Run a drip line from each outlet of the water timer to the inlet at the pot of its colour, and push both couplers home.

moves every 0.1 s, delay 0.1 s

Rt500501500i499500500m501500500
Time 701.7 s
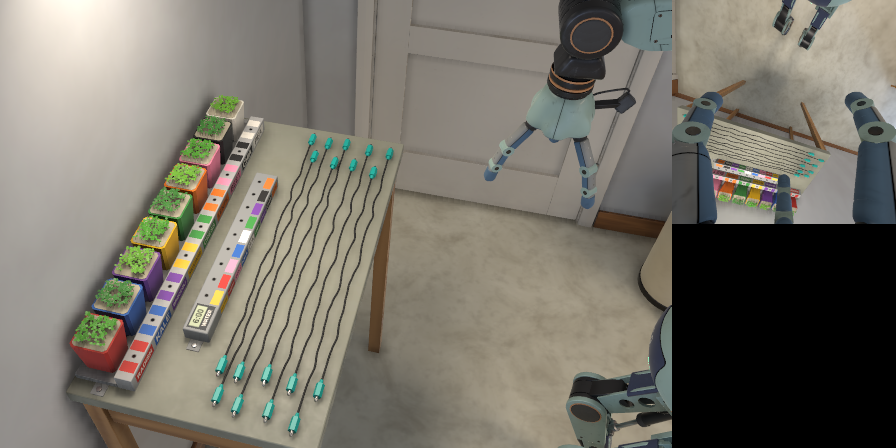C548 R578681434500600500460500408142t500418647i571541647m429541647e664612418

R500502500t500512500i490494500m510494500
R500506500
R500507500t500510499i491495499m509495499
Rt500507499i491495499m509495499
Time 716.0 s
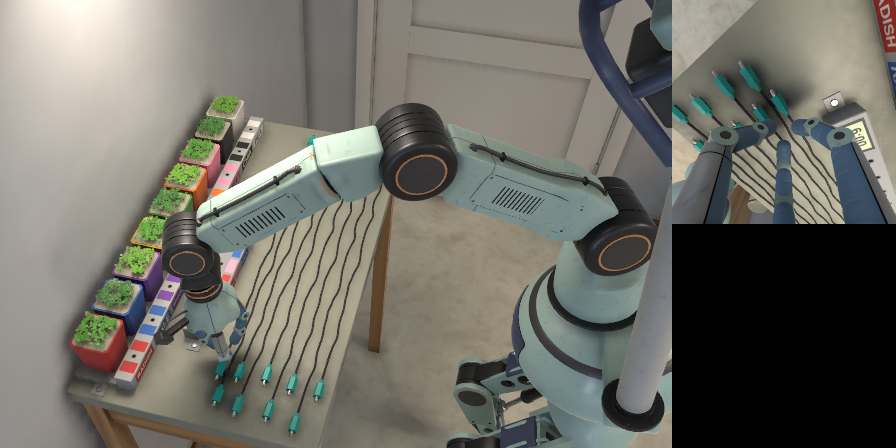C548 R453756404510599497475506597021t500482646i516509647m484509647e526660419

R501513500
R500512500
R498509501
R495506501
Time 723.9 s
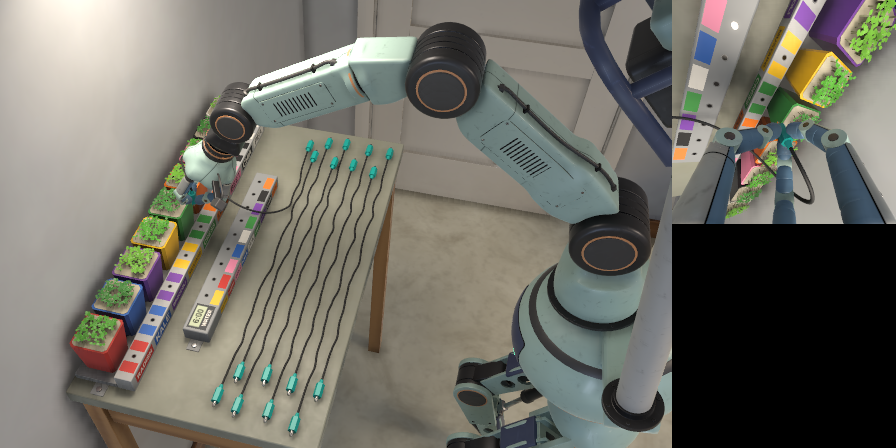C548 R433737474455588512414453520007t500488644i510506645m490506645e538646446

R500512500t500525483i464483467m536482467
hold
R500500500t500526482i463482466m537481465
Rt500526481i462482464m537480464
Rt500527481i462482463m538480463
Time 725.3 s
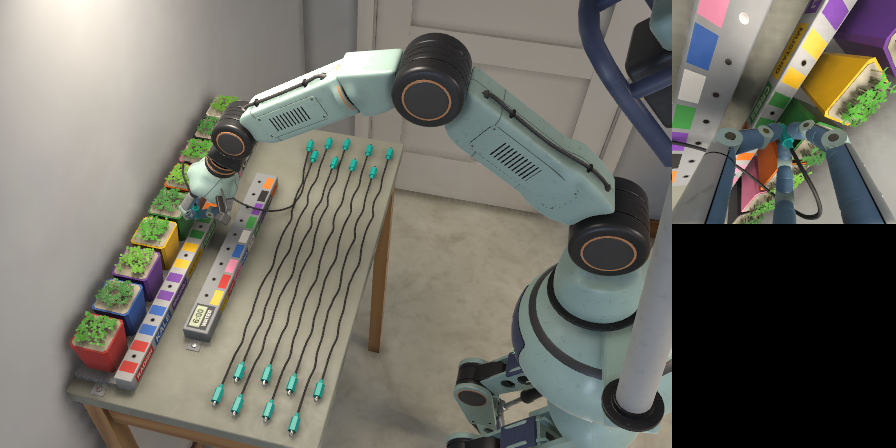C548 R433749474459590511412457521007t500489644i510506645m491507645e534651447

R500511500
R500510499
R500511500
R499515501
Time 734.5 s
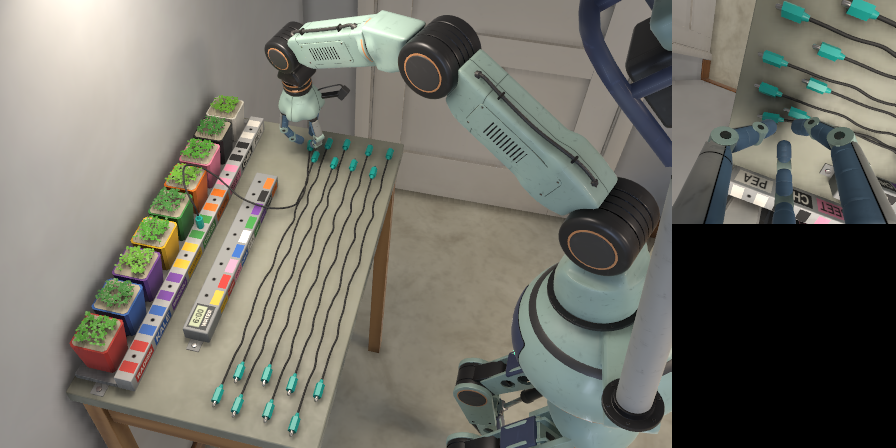C548 R486753536511599507454512412021t500482646i516509647m484509646e541663478

R504509502495508500500
R502513501498504500500
R501514499
R500513499
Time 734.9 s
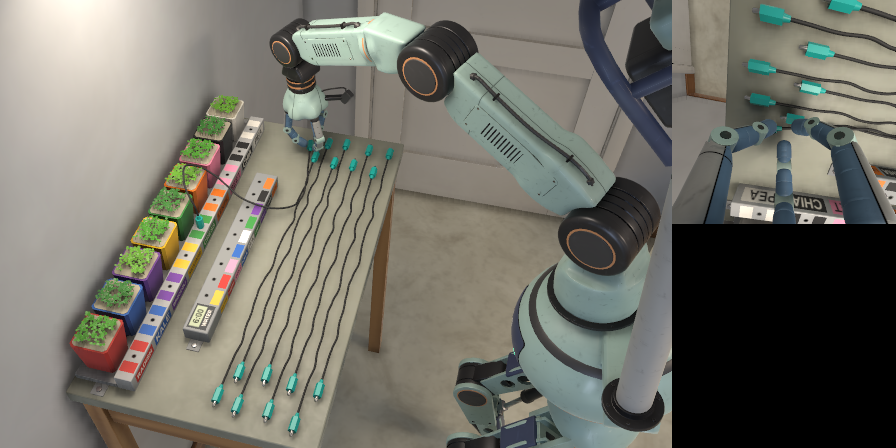C548 R487757536510599500445505417021t500482646i516509647m484509646e541666481

R498510500
R495506501
R492506501
R490506502i498502501
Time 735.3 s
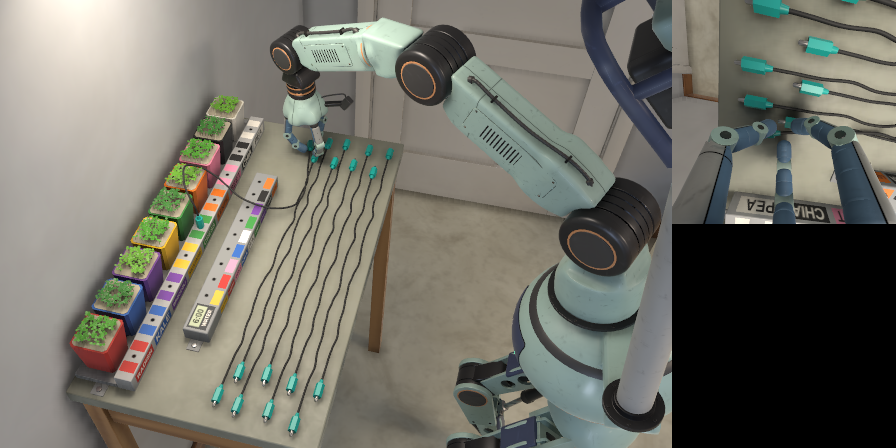C548 R486760536510599499445505417021t500482646i517507646m484509646e540670482

R490506501i499503502
R491504501i500505502
R493498500i503505502
R496490500501499500500i502502501
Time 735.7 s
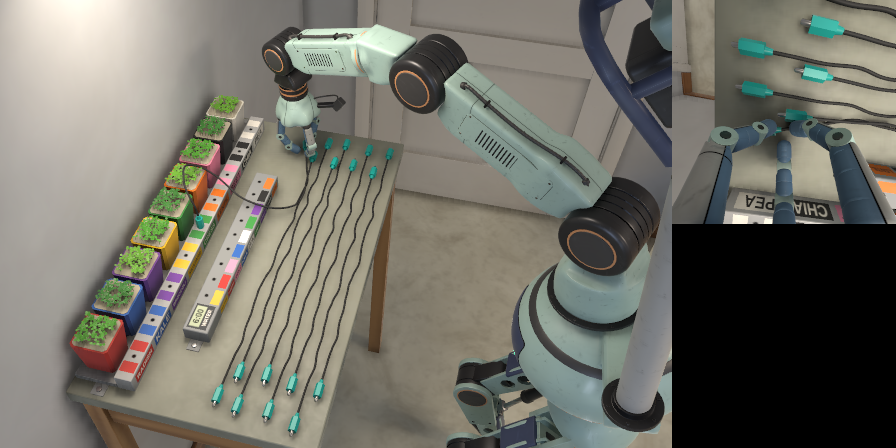C548 R482761537511599499445505417020t500482646i514510647m484509646e538674482

R497488500503494500500i501499500
R498489499505490500500
R498491498507486500500
R498493498509484500500
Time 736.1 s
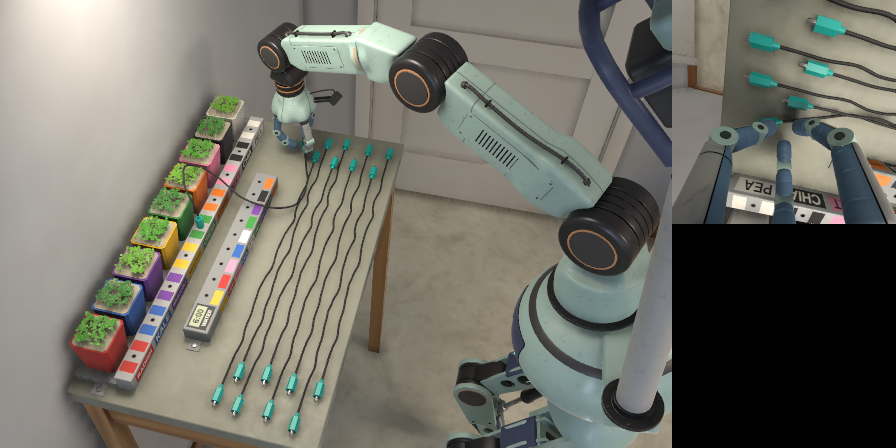C548 R481757536511599504452509413021t500482646i516510647m484509646e538670480

R498495498509483500500
R498496498508483500500
R498497497508484500500
R498497497509484500500
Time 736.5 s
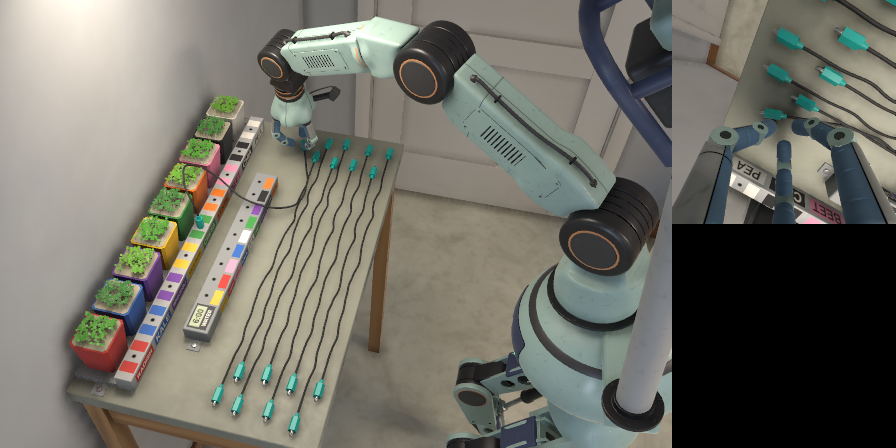C548 R480754536507598521477522405021t500481646i516510647m484509646e540660473

R499497498507487500500
R499498499505491500500
R500500500502495500500
R500500500501498500500
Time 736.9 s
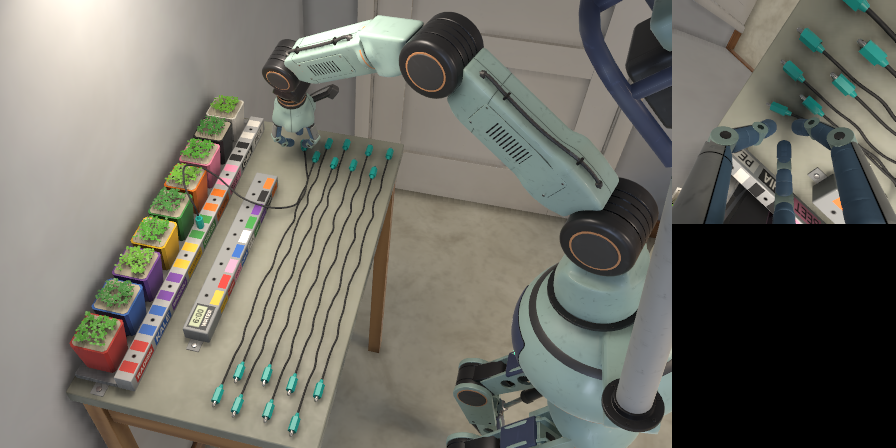C548 R479753536503595530493530405021t500481646i516510647m484509646e541656470

hold
hold
hold
R503505505499495500500
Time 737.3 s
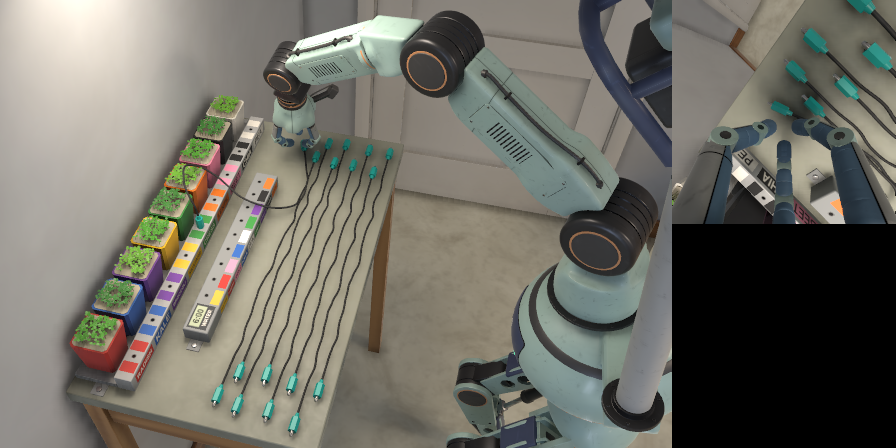C548 R479753536502595531495531405021t500482646i516510647m484509646e541655470

R506511509499491500500
R507514510498490500500
R505514509498491500500
R503513506499494500500
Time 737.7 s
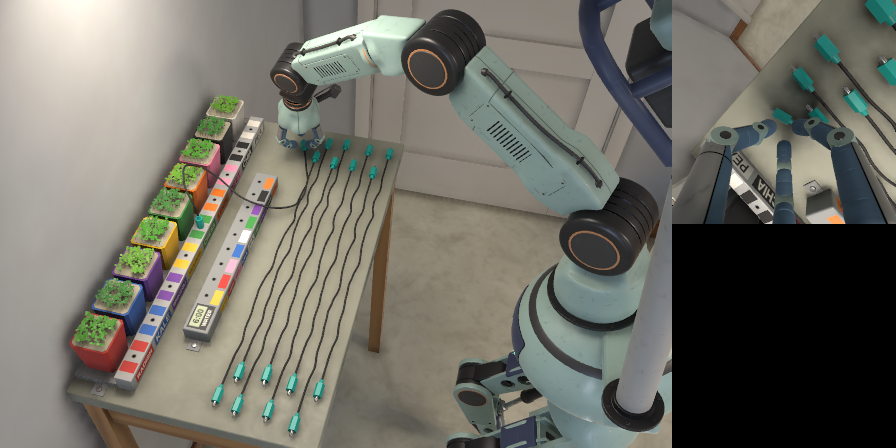C548 R481758539499596529506529404021t500482646i516510647m484509646e542657473

R502511502
R500508502
R499504503
R500503504498500500500
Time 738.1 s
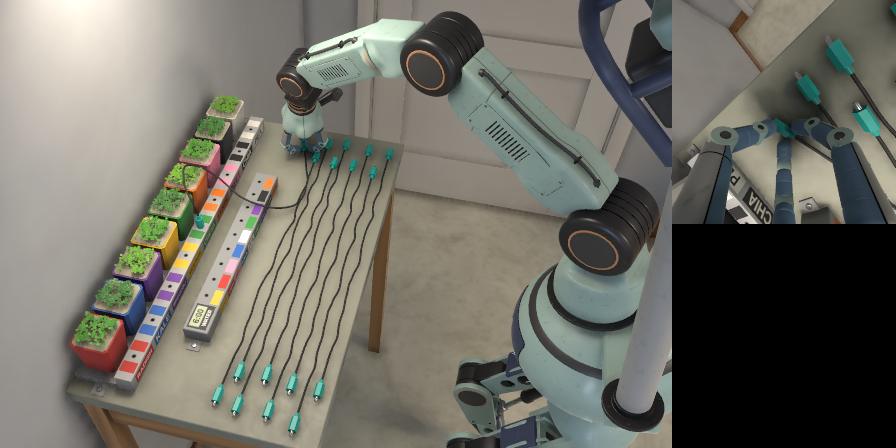C548 R482762541498596529510529405021t500482646i516510647m484509646e541658474

R500503505497500500500
Rt500499501
R500502502
R500502500499500500500t500499501
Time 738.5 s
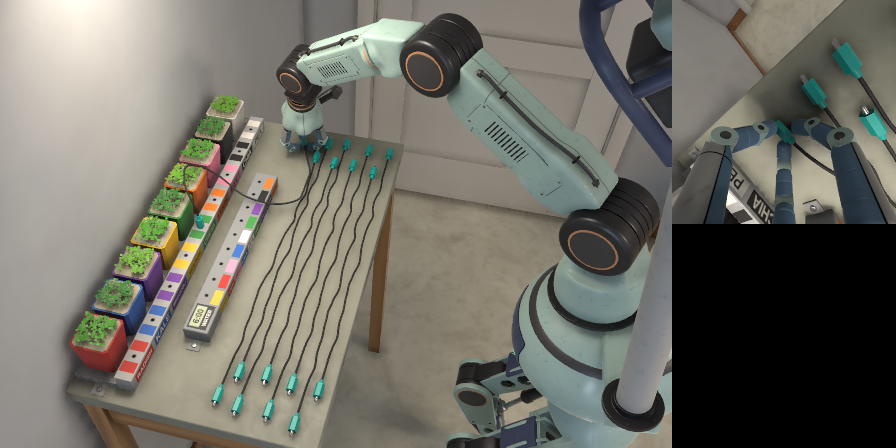C548 R482762542497596527510527404021t500482646i516510647m484509646e542660476

hold
Rt500498501
hold
hold
R500502501503500500500t500499501i495497500m504497500
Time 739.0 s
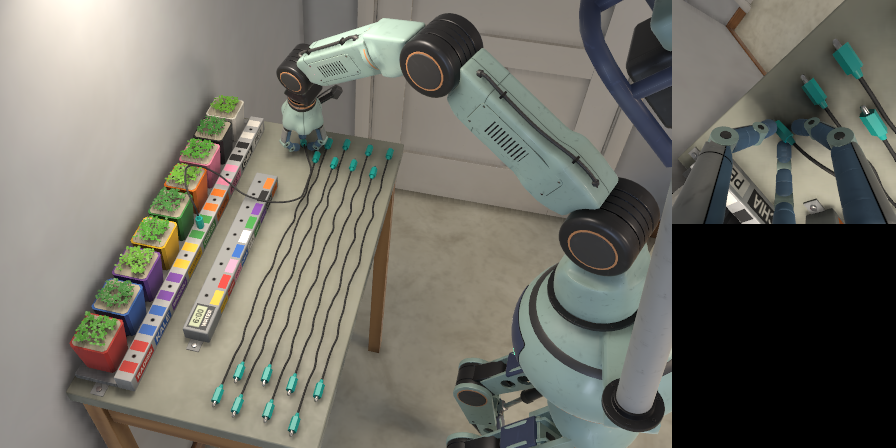C548 R482762542497597526510526404021t500482646i516510647m484509646e542660476

R500501502506500500500t500499500
R500500502507500500500i495497500m504497500
R500500501506500501500t500501499i498499499m501500499
R500500500504500501500t500515494i483490489m517491490
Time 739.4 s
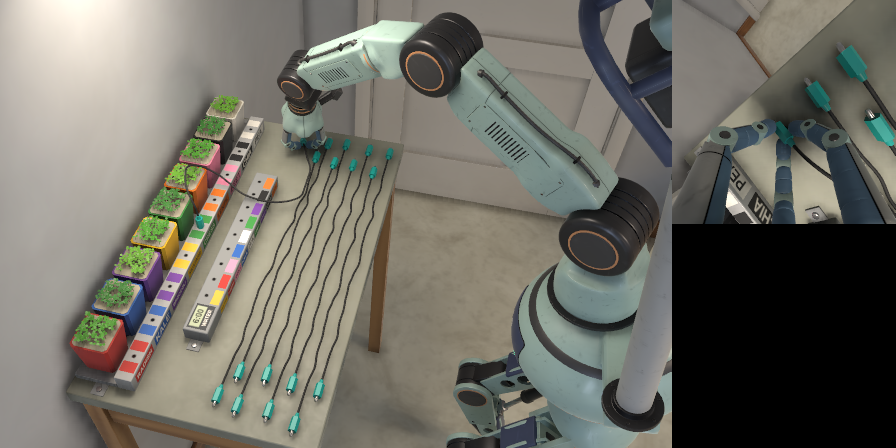C548 R482762543496594535510535407016t500481646i512507647m487507647e541658474

R500498500t500526486i470483475m530484476
R500492497t500531479i464479464m536480465
R500487493t500529480
R501484490i465481466m535482467
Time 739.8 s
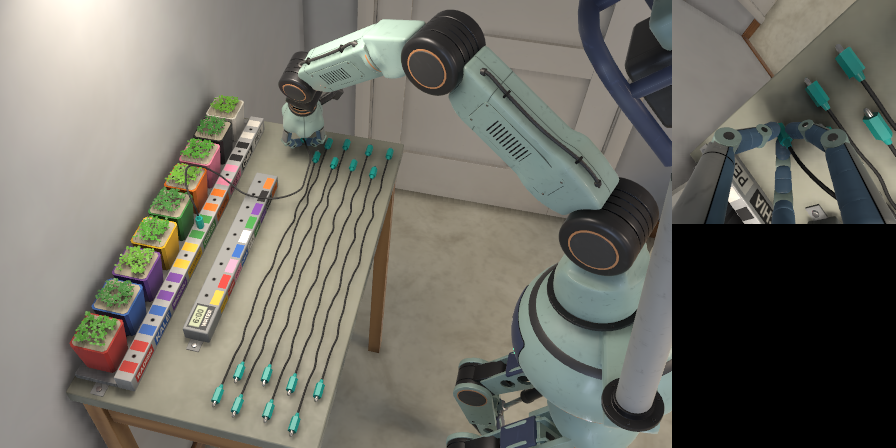C548 R482759542496593536509536407007t500487644i510505644m490504644e542655472

R501485490t500527481i465481467
R501490495
R500497499
hold
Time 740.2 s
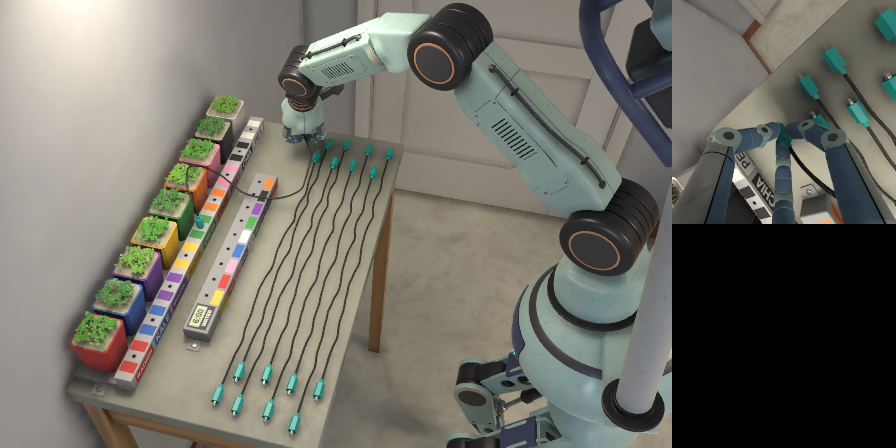C548 R482754539496593536510536407007t500487644i509505644m490505644e543652470

hold
R498490496498502499500
R496478492496505499500
R492464486493510500500
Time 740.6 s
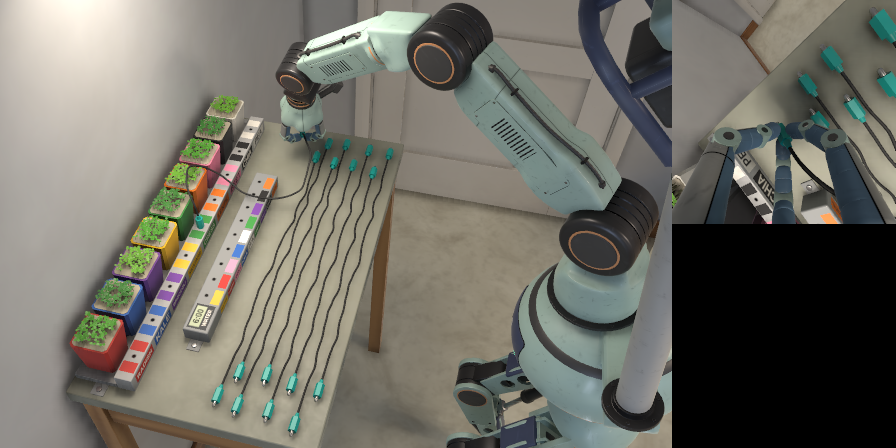C548 R481750537498594533507533406007t500487644i509505644m490505644e544651469

R489456480489515500500
R485453473486518500500t500529479i463481464m536481465
R482456466484520501500t500530478i462480462m538481463
R480463461483521502500
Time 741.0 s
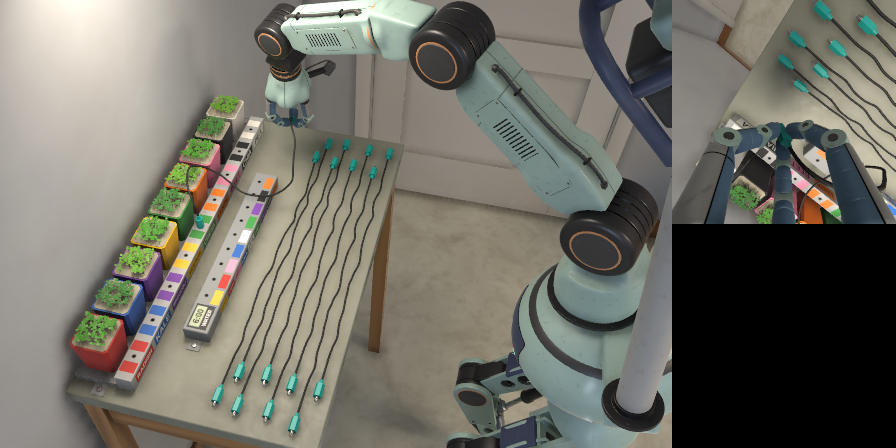C548 R476734528503598518486518403007t500487644i509505644m490505644e544650468

R479471458483522504500
R478480456483521505500
R477487453484521506500
R476496451485521508500
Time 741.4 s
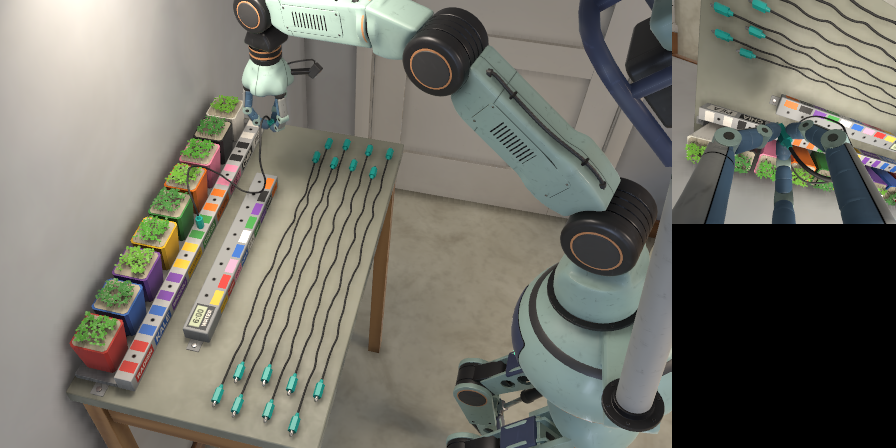C548 R466722506497600491453491412007t500487644i509505644m490505644e541651465

R476505450485522509500
R477517451486521510500
R479529454487520510500
R484537466490517509500
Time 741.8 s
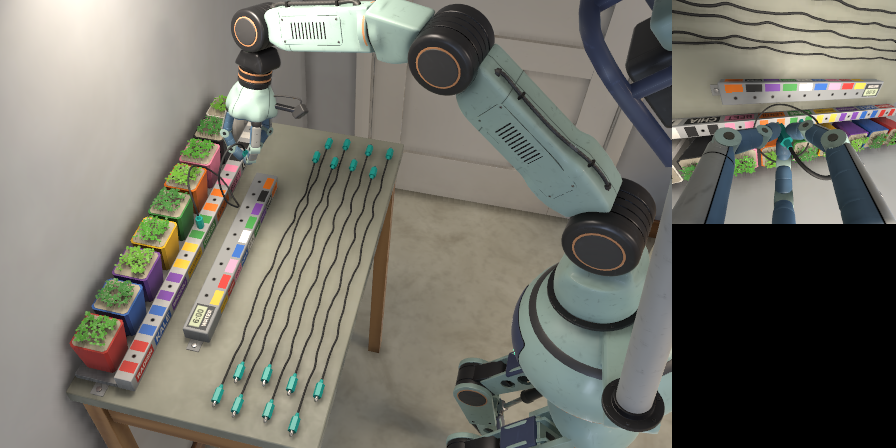C548 R455728485478594475432467434007t500487644i509505644m490505644e543646460

R491538480493512507500
R496531490496507505500
R499522496
R500512499i462481463
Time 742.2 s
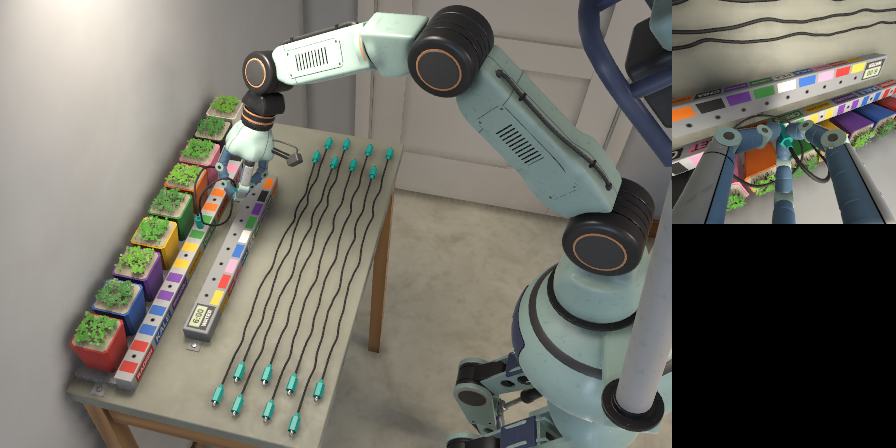C548 R452741479469591472427458445007t500487644i509505644m490505644e542647459

hold
hold
hold
hold
R500509501
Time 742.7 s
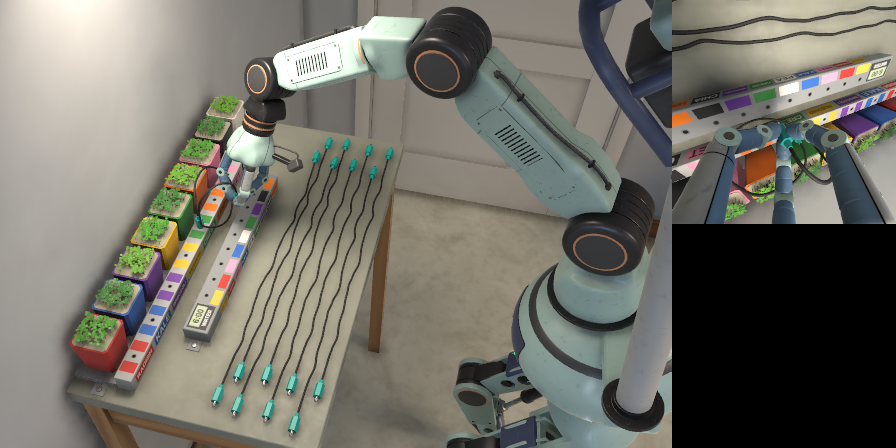C548 R453742479469591472427458445007t500488644i509506644m490505644e541647459

R500518501
R500521501
R500518500501499500500m539482462
R501515500
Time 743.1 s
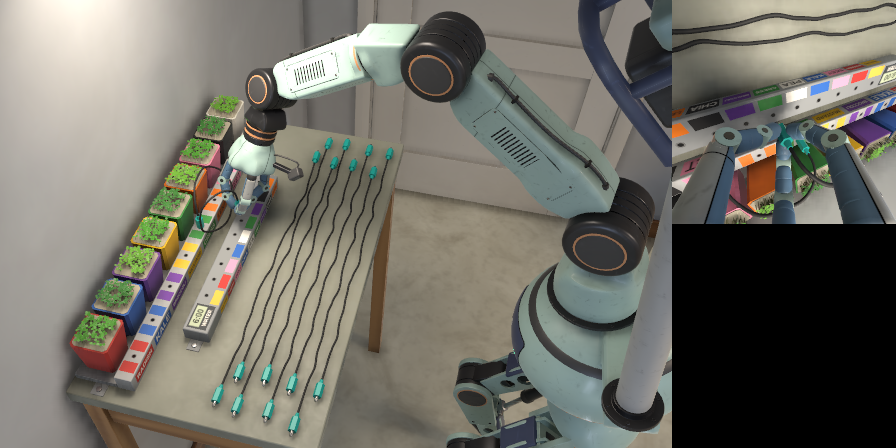C548 R453750479469591473428459445007t500488644i509506644m490505644e539650460

R501512500
R500510500
R500511500
R500514500
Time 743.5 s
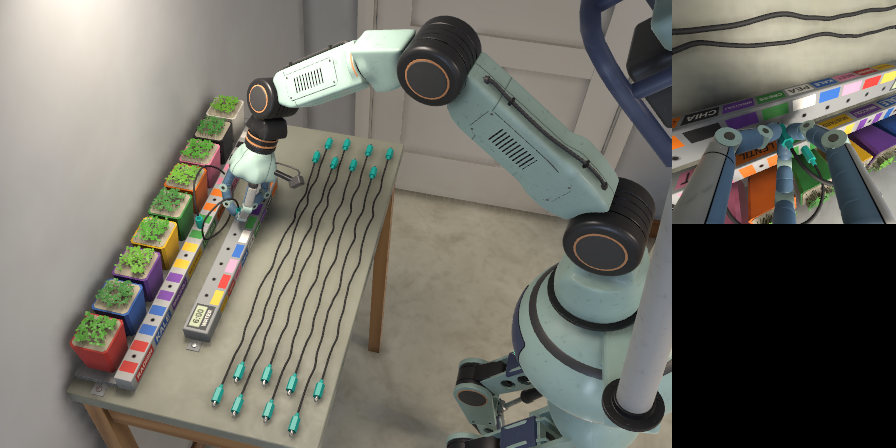C548 R453753479468591473428458444007t500489643i509507644m491507644e538652461

R500517500i462480463m538480463
R500520500i463476461m536477462
R499521500
R499519499t500522484
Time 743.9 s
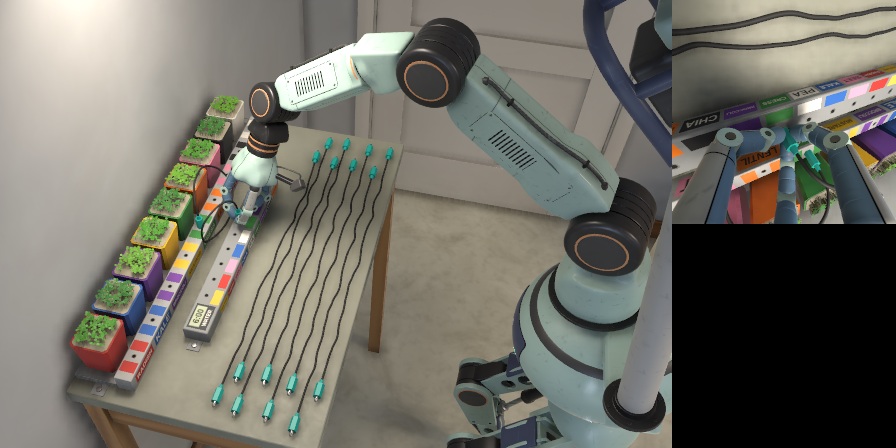C548 R453756480468591473428458444006t500494639i509510645m491510644e538653461

R499516499
R499510499
R499505499t500520487
R499502500
